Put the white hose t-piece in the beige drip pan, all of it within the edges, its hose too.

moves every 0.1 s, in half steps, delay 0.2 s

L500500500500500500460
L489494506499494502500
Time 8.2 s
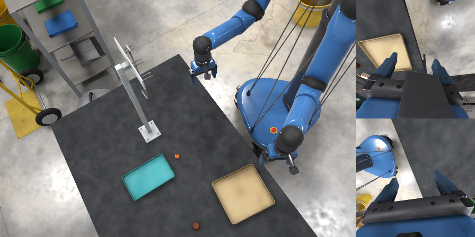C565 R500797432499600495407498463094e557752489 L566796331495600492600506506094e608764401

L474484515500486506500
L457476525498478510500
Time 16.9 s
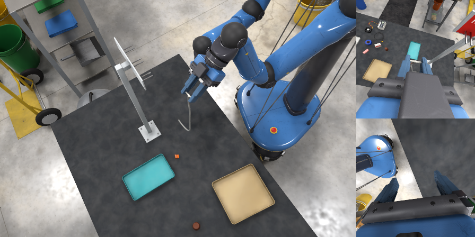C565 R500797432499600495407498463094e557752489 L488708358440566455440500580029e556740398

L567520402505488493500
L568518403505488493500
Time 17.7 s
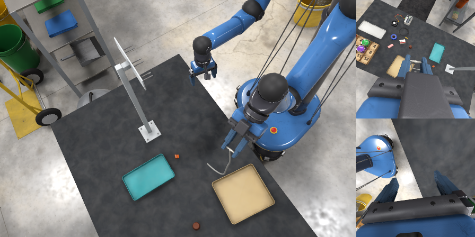C565 R500797432499600495407498463094e557752489 L518716315454574451427500568029e573742375

L555504434501496498500
L549502445501496498500
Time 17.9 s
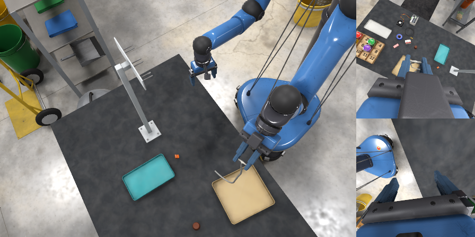C565 R500797432499600495407498463094e557752489 L526717306456575450425500566029e577741369

L541502454
L533500462
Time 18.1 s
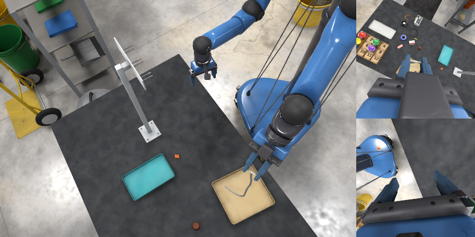C565 R500797432499600495407498463094e557752489 L532717299457575450424500566029e581740365

L525500471
L517500481
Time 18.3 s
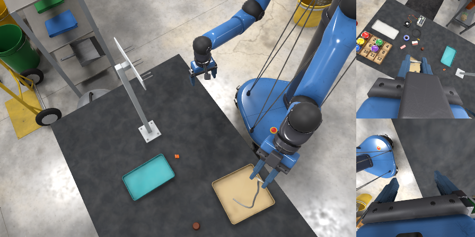C565 R500797432499600495407498463094e557752489 L536717294457576450424500565029e584739363

L508500490
hold
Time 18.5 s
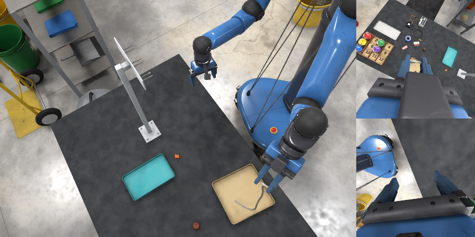C565 R500797432499600495407498463094e557752489 L539717291457575450424500565029e586738361

hold
hold
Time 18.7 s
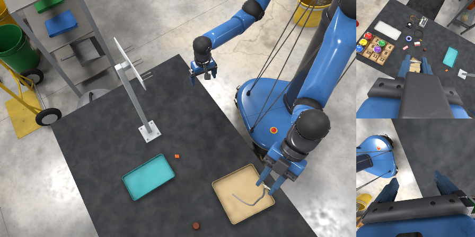C565 R500797432499600495407498463094e557752489 L539718290457575450424500565029e586738360

hold
hold
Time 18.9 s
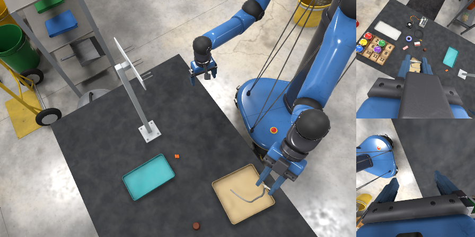C565 R500797432499600495407498463094e557752489 L539718290457575450424500565029e586738360

hold
hold
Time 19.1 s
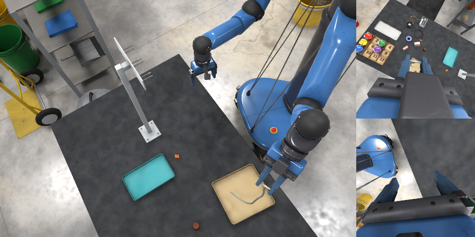C565 R500797432499600495407498463094e557752489 L539717290457575450424500565029e586738360

hold
hold
